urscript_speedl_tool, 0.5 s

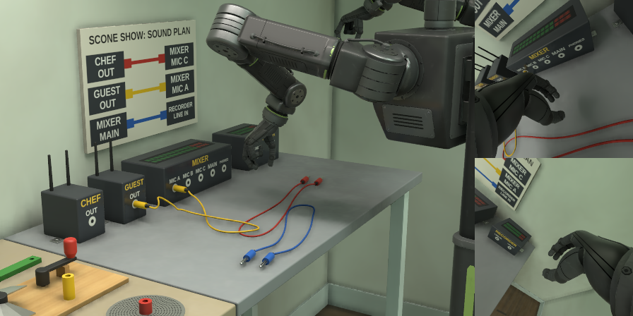R 319 174 2043, -15 98 9, -83 -17 53, 25, tips 13 21 104, 20 58 105, 6 59 105, -8 33 55, -18 33 50. L 62 445 1704, 19 98 1, 98 -19 -10, 25, tips 12 -21 104, 20 -58 105, 5 -58 105, -8 -34 55, -17 -33 50. Base. Camera 533, 0 25 97, 100 1 0

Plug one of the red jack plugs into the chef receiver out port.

speedl(in_tool([-0.001, 0.000, 0.000, 0.00, 0.00, 0.00]), a=5) # right
rq_move(174) # right
set_thumb([0.000, 0.000, 0.000]) # right
set_index([0.000, 0.000, 0.000]) # right
set_middle([0.000, 0.000, 0.000]) # right
set_ring([0.000, 0.000, 0.000]) # right
set_little([0.000, 0.000, 0.000]) # right
speedl(in_tool([0.191, 0.128, 0.064, 0.24, -0.06, 0.39]), a=5) # left
rq_move(176) # left
set_thumb([0.000, 0.000, 0.000]) # left
set_index([0.000, 0.000, 0.000]) # left
set_middle([0.000, 0.000, 0.000]) # left
set_ring([0.000, 0.000, 0.000]) # left
set_little([0.000, 0.000, 0.000]) # left
set_base([0.000, 0.000, 0.000])
